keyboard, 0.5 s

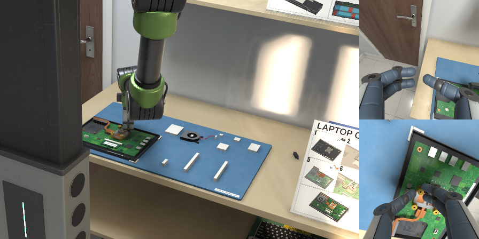R -123 954 1699, 1 100 -6, 3 -6 -100, 11, tips 0 -15 145, 12 14 147, -12 14 146. L -411 707 1785, 16 68 71, 97 2 -24, 12, tips 0 15 129, 12 -14 130, -12 -14 131. Base. Camera 1854, 3 47 88, 100 -7 0

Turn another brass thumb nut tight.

R> f2 e3 x10 thumb 0 5 0 index 0 -4 0 middle 0 -4 0
